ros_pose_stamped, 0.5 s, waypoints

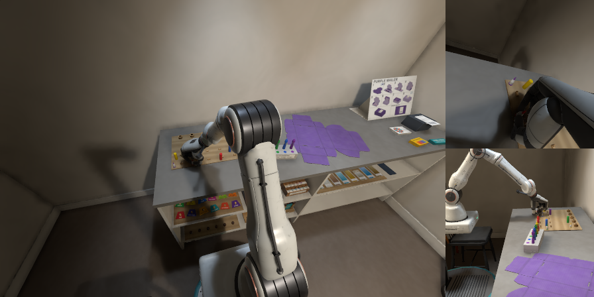R 663 157 808, 0 1 -100, 64 77 1, 0, tips 25 49 154, 26 79 156, 9 61 102, -14 57 91, -30 56 82. Base. Camera 22 137 1519, 70 -17 -69, -24 -97 0
pose: {position: {x: 0.6631, y: 0.1569, z: 0.8081}, orientation: {x: -0.342, y: -0.940, z: -0.004, w: 0.001}}
gripper: {position: 0.0000}
thumb: {thumb_x: 0.0246, thumb_y: 0.0494, thumb_z: 0.1538}
index: {index_x: 0.0262, index_y: 0.0792, index_z: 0.1559}
middle: {middle_x: 0.0094, middle_y: 0.0610, middle_z: 0.1017}
ring: {ring_x: -0.0139, ring_y: 0.0570, ring_z: 0.0908}
little: {little_x: -0.0299, little_y: 0.0556, little_z: 0.0817}
base: {forward: 0.0000, left: 0.0000, turn_left: 0.000}

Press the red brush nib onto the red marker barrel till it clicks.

pose: {position: {x: 0.6629, y: 0.1573, z: 0.8394}, orientation: {x: -0.342, y: -0.940, z: -0.004, w: 0.001}}
thumb: {thumb_x: 0.0256, thumb_y: 0.0551, thumb_z: 0.1520}
index: {index_x: 0.0269, index_y: 0.0747, index_z: 0.1537}
middle: {middle_x: 0.0095, middle_y: 0.0610, middle_z: 0.0933}
ring: {ring_x: -0.0137, ring_y: 0.0578, ring_z: 0.0832}
little: {little_x: -0.0296, little_y: 0.0575, little_z: 0.0753}
base: {forward: 0.0000, left: -0.0001, turn_left: 0.000}
